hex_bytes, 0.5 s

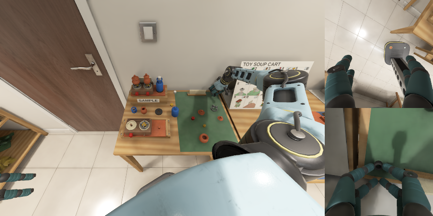R 388 578 588, -6 97 25, -97 0 -26, 16, tips 19 -17 130, 19 15 130, -19 9 128, -19 -10 128. L -404 338 -19, 0 100 0, 88 0 47, 112, tips 19 66 131, 19 -66 131, -19 -66 131, -19 66 131. Base. Head -28 53. Camera 597, 0 80 61, 100 0 0

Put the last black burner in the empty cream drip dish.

7A69055B27C98396AEFD580080080080081880D8008198108007E3811806804801800800800000800800800800800800800800800800800800800800800800800
